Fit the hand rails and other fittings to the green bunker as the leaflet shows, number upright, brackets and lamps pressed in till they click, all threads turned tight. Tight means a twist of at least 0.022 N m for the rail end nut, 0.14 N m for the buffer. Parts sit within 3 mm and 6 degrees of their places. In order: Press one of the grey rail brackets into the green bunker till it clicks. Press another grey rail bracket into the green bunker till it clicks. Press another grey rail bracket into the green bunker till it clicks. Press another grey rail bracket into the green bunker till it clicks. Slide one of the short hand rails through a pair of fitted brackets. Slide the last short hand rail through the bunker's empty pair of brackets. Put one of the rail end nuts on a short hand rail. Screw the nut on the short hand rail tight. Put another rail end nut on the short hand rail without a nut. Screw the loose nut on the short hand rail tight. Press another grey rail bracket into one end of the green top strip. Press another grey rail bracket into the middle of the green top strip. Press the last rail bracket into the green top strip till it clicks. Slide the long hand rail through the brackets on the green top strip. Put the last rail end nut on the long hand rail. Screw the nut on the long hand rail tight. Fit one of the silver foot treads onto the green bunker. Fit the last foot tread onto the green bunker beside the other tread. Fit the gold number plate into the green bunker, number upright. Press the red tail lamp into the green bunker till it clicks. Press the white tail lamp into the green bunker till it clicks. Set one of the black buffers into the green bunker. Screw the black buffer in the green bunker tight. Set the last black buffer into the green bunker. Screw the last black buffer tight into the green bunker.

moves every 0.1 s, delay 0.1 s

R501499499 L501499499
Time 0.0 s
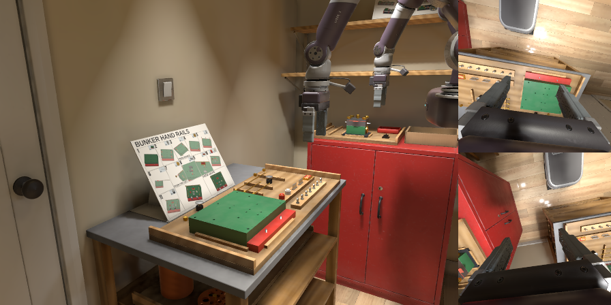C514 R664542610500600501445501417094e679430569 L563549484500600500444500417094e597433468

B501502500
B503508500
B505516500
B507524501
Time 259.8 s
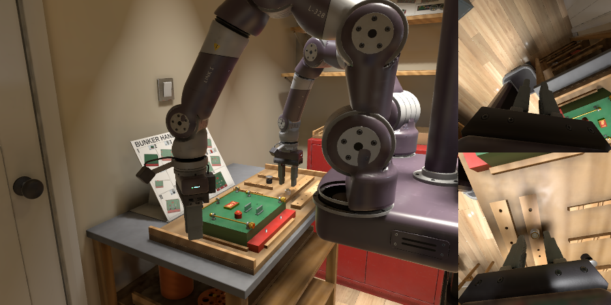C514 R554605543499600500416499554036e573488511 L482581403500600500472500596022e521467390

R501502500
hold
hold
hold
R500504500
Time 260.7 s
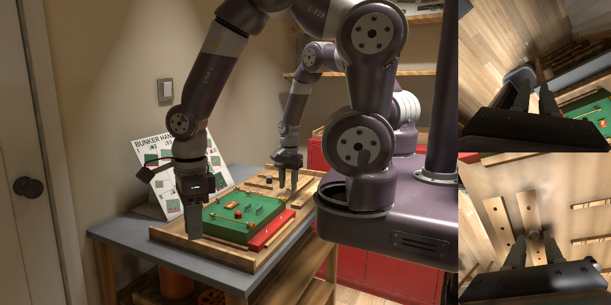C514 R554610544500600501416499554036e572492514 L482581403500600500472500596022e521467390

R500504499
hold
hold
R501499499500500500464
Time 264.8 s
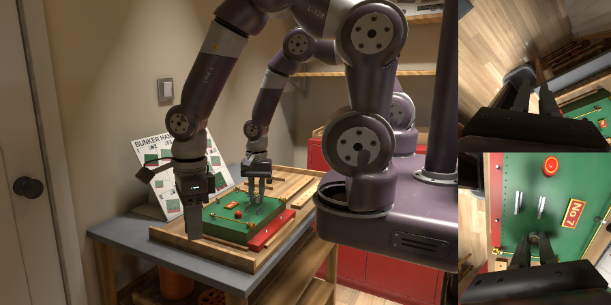C514 R521602501500600500402500522020e552484485 L482581403500600500472500596022e521467390

R501501500500519501500
R501500500500519500500
R501500500501518500500
R501500500501511500500
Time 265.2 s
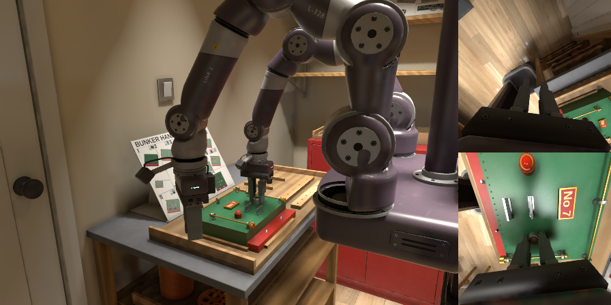C514 R521603500499600500411499545020e552485485 L482581403500600500472500596022e521467390

R500499500500504500500
hold
hold
R501502500
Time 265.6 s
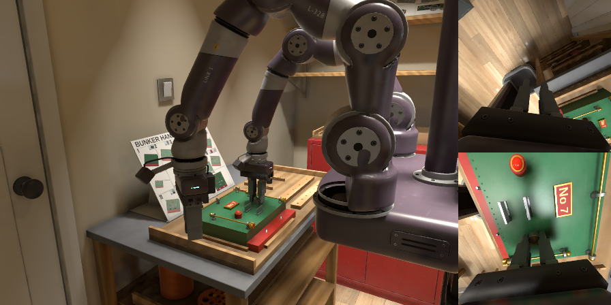C514 R521603500500600500416500554020e552485485 L482581403500600500472500596022e521467390

R501505500
R501508500
R501510500
R501511500
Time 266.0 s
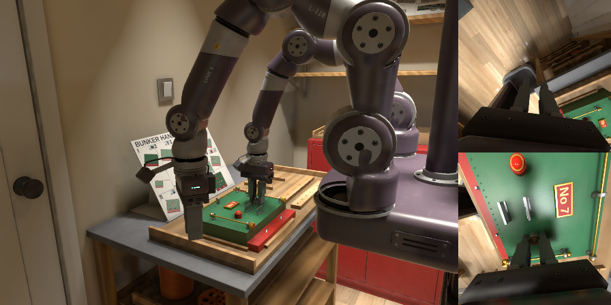C514 R521604500499600501416499554020e552486485 L482581402500600500472500596022e521467390

R501509500
R501504500
R501499500
R501498500
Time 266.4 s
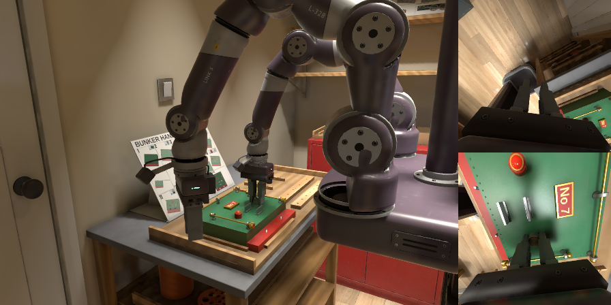C514 R521604500499600501416499554020e551486485 L482581402500600500472500596022e521467390

R501497500
hold
hold
hold
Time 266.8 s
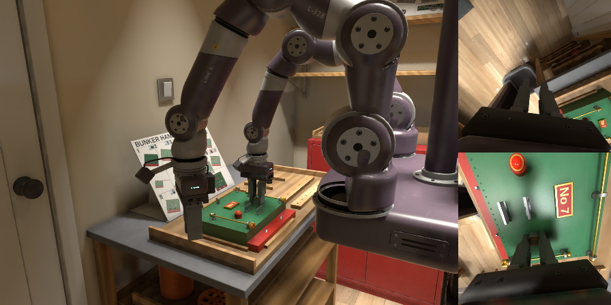C514 R521604500499600501416499554020e552486485 L482581402500600500472500596022e521467390

hold
R501497500
R501495500
R501494500
R501493500
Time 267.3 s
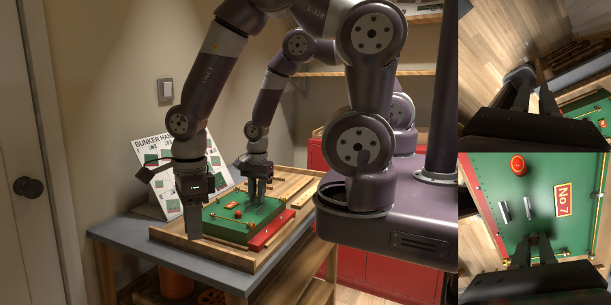C514 R521602500499600500416499554020e552485485 L482581403500600500472500596022e521467390

R501495500
hold
R501501499
R501503499
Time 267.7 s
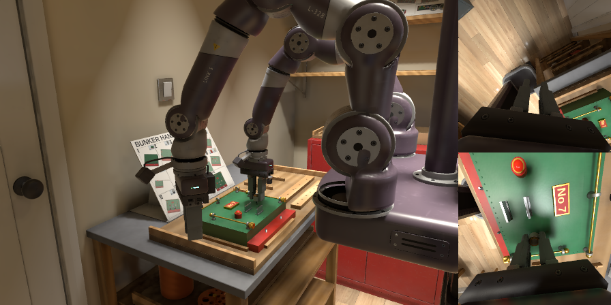C514 R521601501499600501416499554020e553484485 L482581403500600500472500596022e521467390

R501504500
R501503500
R501503500
R501504500
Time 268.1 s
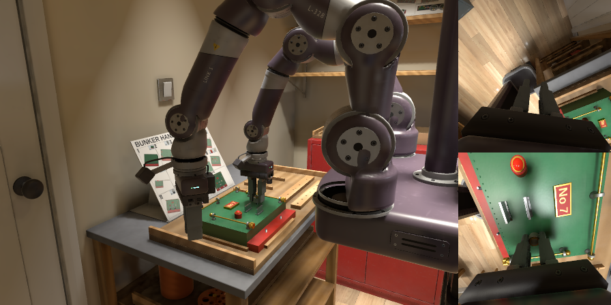C514 R521602500499600500416499554020e552485485 L482581403500600500472500596022e521467390

hold
hold
hold
R501499500500500500510
hold
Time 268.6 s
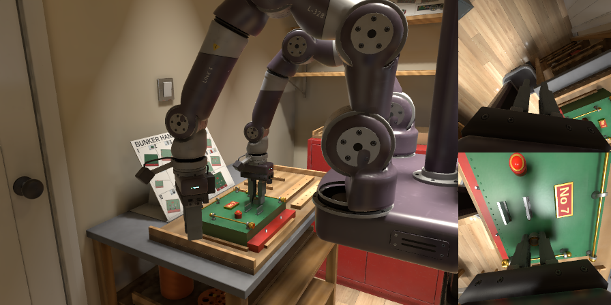C514 R521604500499600501416499554020e552485485 L482581403500600500472500596022e521467390

hold
hold
R501497500
R501493500
R501490499
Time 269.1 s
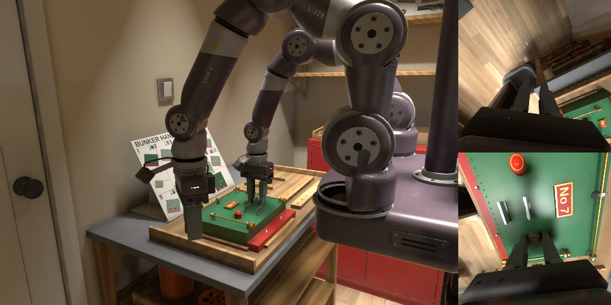C514 R521603501500600500416499554030e552485485 L482581403500600500472500596022e521467390

R501487499
R501488500
R501491500
R500494500
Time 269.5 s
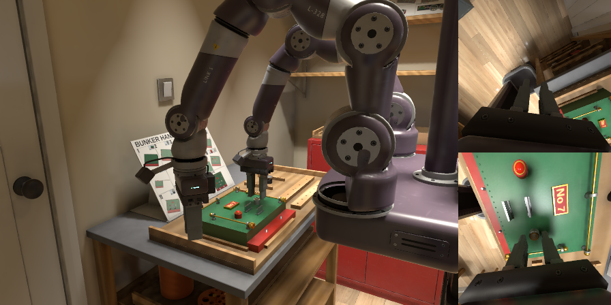C514 R521599500499600501416499554030e554482484 L482581403500600500472500596022e521467390

hold
hold
R501499500500500500470
hold
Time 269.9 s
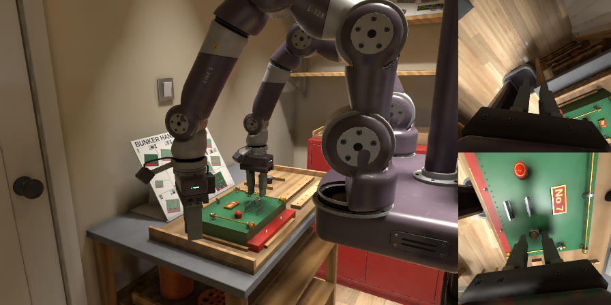C514 R521597500500600500416499554030e554481484 L482581403500600500472500596022e521467390

hold
R501500499
hold
R501502500
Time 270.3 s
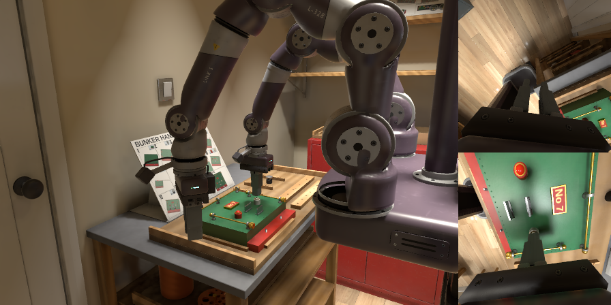C514 R521597500500600500416499554000e554481484 L482581403500600500472500596022e521467390

R501504500
R501506500
R501507500
R501509500
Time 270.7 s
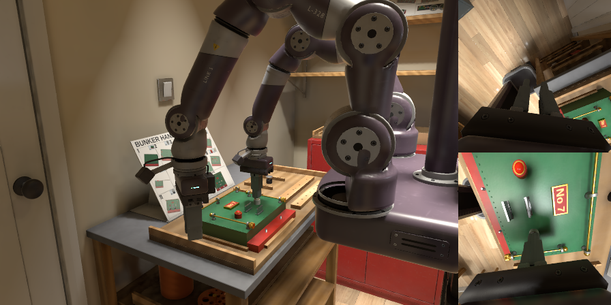C514 R521600501500600500416499554000e554482484 L482581403500600500472500596022e521467390

R502511499
R502512499
R502510500
R502505500
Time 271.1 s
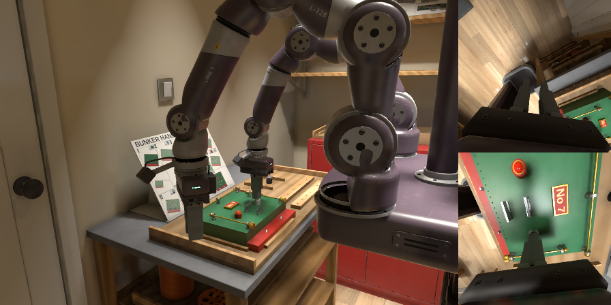C514 R521600500499600501416498554000e553483485 L482581402500600500472500596022e521467390

R502500499
R502496499 L500499501
R501493500
R501493500
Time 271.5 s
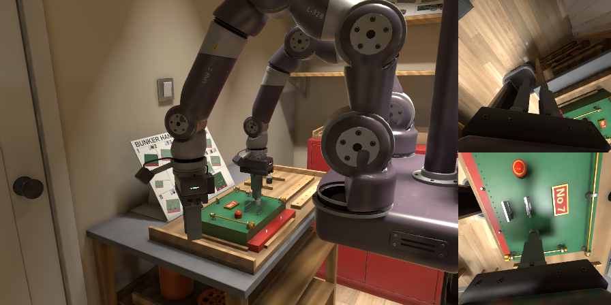C514 R521599501500600500416500554000e554483484 L481581403500600500472500596022e521467390

hold
R501499499
hold
R501500500500500500532
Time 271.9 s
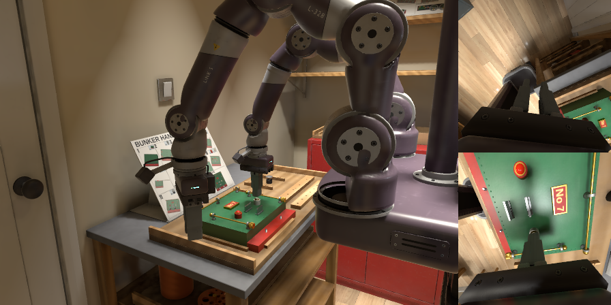C514 R521598500500600501416499554000e554482484 L482581403500600500472500596022e521467390

hold
hold
hold
hold
R501503500
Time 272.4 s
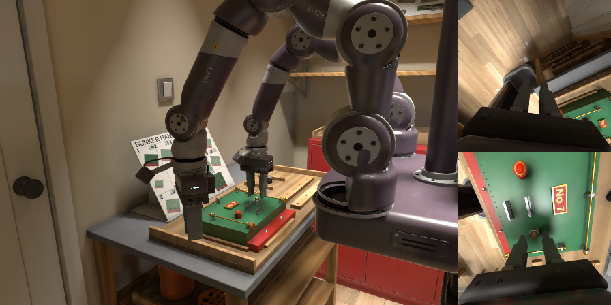C514 R521598500500600500416499554032e554482484 L482581403500600500472500596022e521467390

R501507500
R501510500
R501511499
R501509499
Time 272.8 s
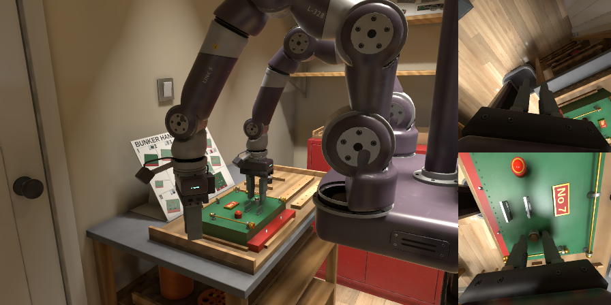C514 R521601501500600500416499554032e553484485 L482581403500600500472500596022e521467390

R501505500
hold
hold
R500499500500500501468
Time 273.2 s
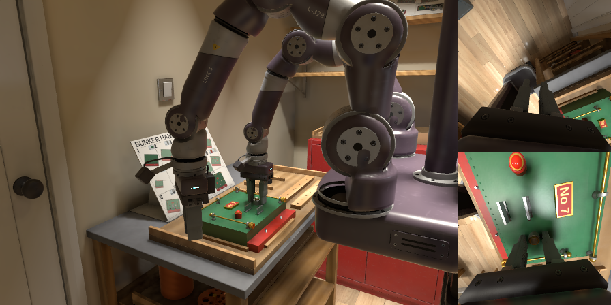C514 R521604500500600500416500554032e552486485 L482581403500600500472500596022e521467390

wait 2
R500499500
hold
R500498500
hold
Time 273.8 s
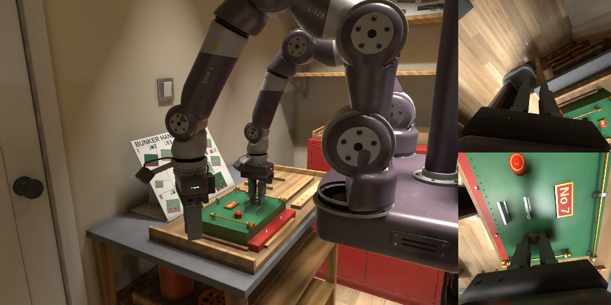C514 R521604500499600500416499554020e552486485 L482581403500600500472500596022e521467390

R500497500
hold
hold
R500497500500500500516
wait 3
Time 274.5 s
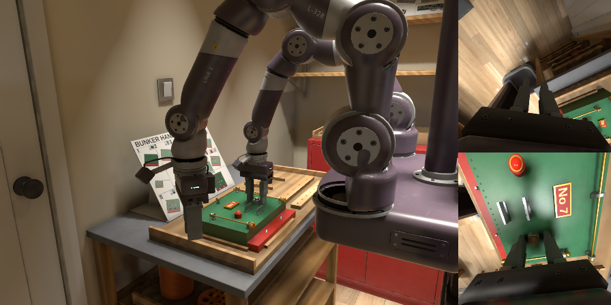C514 R521603501499600500416499554036e552485485 L482581403500600500472500596022e521467390

R502497499
R502491499
R499486502500494500500
R495484505500482500500
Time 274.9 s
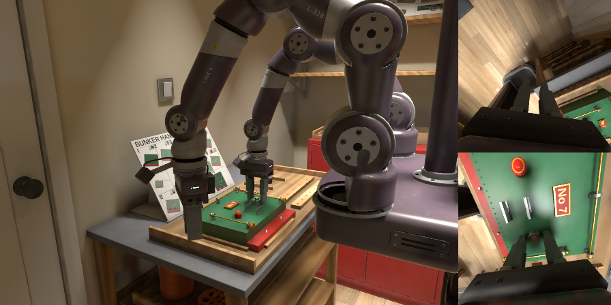C514 R521601500499600500415499553036e553484485 L482581403500600500472500596022e521467390

R491487509500472500508
R486492513500466500500
R482496516500463500500
R481496518500462500500
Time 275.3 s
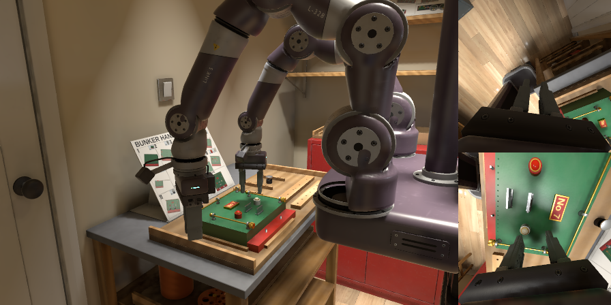C514 R516596505499600500401499513044e553482486 L482581403500600500472500596022e521467390

R482496518500461500500
R482496517500461501500
R481496516501462501500
R481496517501462500500
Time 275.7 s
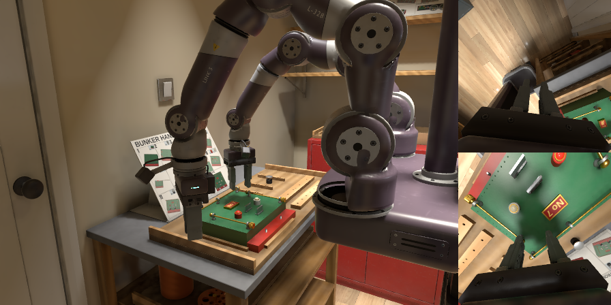C514 R508595512499600500407499462044e550487489 L482581403500600500472500596022e521467390

R482496516500464500500
R485497514500468501500
R489498511500475501500
R493498507501484500500
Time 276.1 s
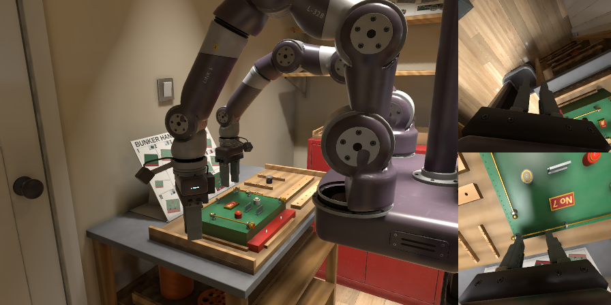C514 R500594518499600500439500421044e546491492 L481581403500600500472500596022e521467390

R496498503501492500500
hold
R501499500500499500500
hold
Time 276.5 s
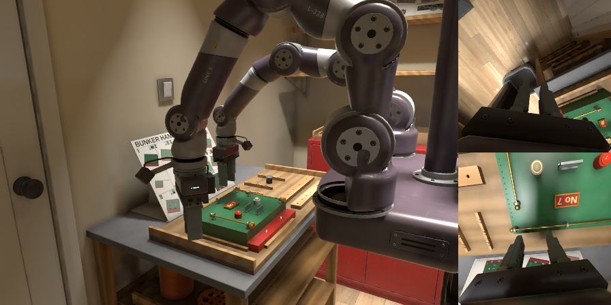C514 R498593520500600501453500412044e545493493 L482581403500600500472500596022e521467390

hold
B503504500
B510514501
B517525501
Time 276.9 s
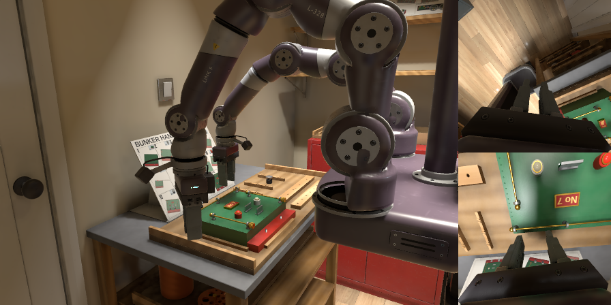C514 R497593520500600501453500412044e544493493 L481581403500600500472500596022e521467389

B521530501
B520527501
B512517501
hold
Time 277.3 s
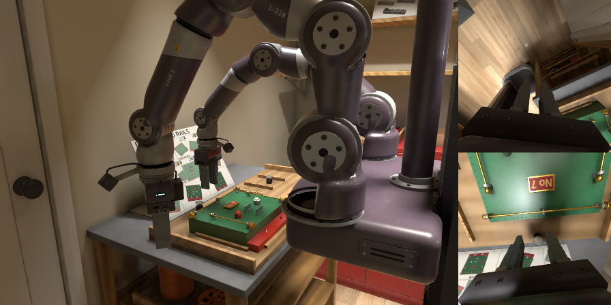C514 R481594514500600501453501412044e531493487 L465582396501600500472500596022e508467384

hold
hold
hold
R495501498500500500500
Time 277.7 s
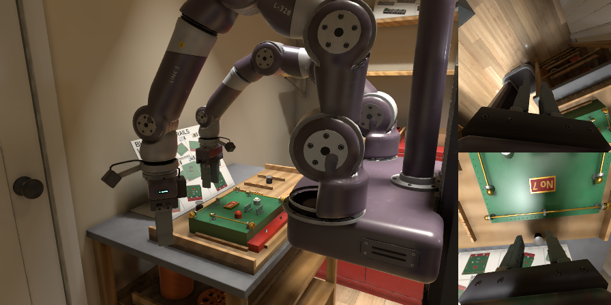C514 R484593514499600501453500412044e530493487 L468580397500600500472500596022e507467383

hold
hold
hold
hold
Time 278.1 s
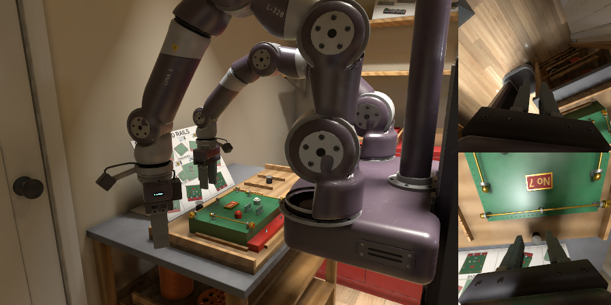C514 R482593514499600501453500412044e530493487 L466581396501600500472500596022e506467383

R500500500
R496505503
R491511506501500501500
R485520509501500502500
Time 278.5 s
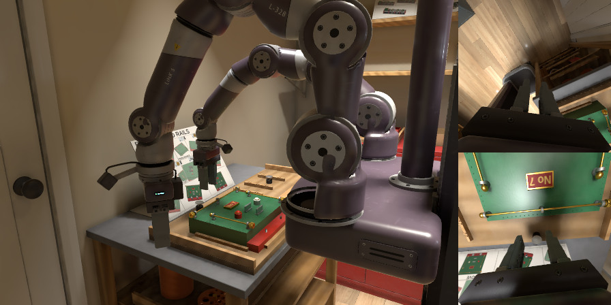C514 R481595515499600501453500412044e529494487 L467581396500600500472500596022e506467383

R482525511501500503500
R487521509
R493514505
R497507502501500501500
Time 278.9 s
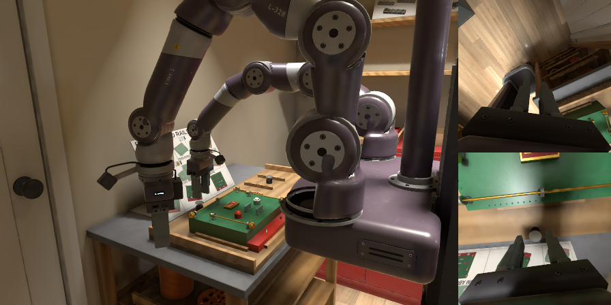C514 R474604519497600501453500412044e525505490 L467581396500600500472500596022e506467383

R499503500
hold
hold
hold
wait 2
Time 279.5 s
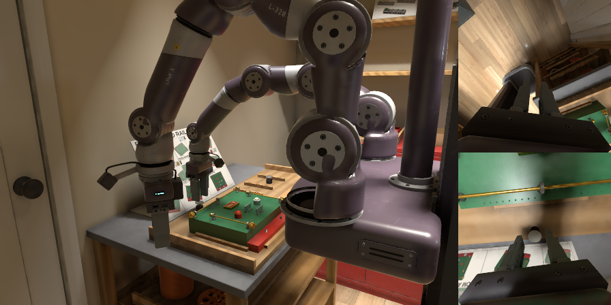C514 R474606519496600502453500412044e524508490 L467581396500600500472500596022e506467383

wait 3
R501504500
R501508500
R501511500
R501511500
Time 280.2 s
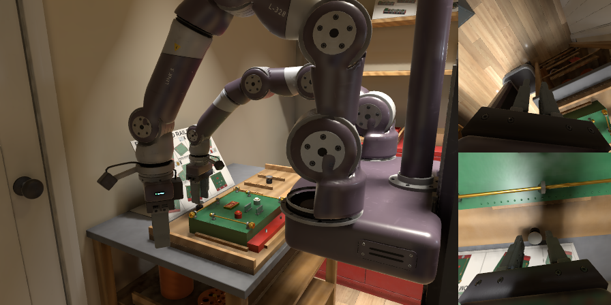C514 R474608519496600502453500412044e524509490 L467581396500600500472500596022e506467383

R501508500
hold
hold
R501499499500500501460
